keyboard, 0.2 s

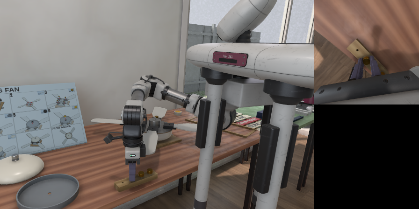R -70 454 729, 0 100 1, -12 -1 99, 20. Base. Camera 490, 1 25 97, 100 -4 0

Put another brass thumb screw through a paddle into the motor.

> r14 x8
